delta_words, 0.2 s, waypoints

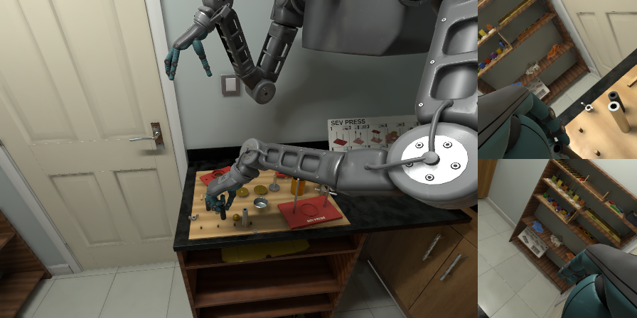R -153 123 722, 0 100 0, -94 0 -34, 96, tips 15 -12 123, 21 106 124, 4 106 125, -13 107 122. L -61 479 511, -1 100 0, 100 1 -4, 8, tips 15 -34 124, 25 -57 126, 6 -57 125, -10 -41 57. Base. Camera 1465, -1 51 86, 100 2 0

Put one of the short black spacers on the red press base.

R right 0 tipaway 0 L right 45 up 34 away 13 ccw 2 close 8t501489497i498507498m500505497r500500499 B500500500
